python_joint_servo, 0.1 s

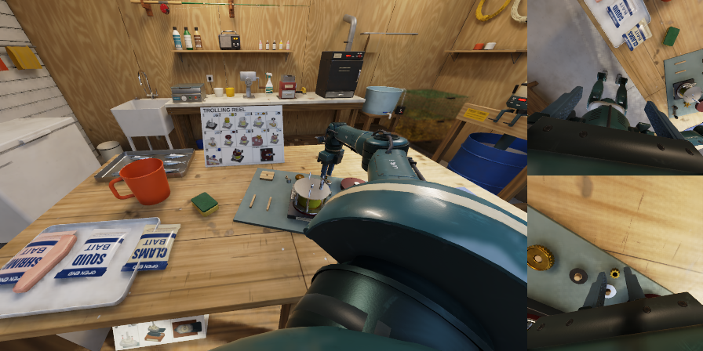R joints 68 78 -80 34 -83 80 -30, 327 -749 35, 0 0 -100, -25 -97 0, 31. L joints 160 3 -121 62 -20 108 -130, 352 19 512, 0 0 -100, 0 -100 0, 110. Torso joints 446. Base. Head -47 35. Camera 89 -65 492, 55 -60 -57, -74 -68 0
right.servo_j([1.192, 1.360, -1.401, 0.600, -1.446, 1.392, -0.526])
right.gripper.move(0.031)
left.servo_j([2.785, 0.057, -2.117, 1.090, -0.350, 1.888, -2.266])
left.gripper.move(0.110)
torso.move(0.446)
base.move(0.000, 0.000, 0.000)
head.move(-0.828, 0.609)

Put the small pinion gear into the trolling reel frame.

right.servo_j([1.168, 1.350, -1.402, 0.587, -1.427, 1.372, -0.533])
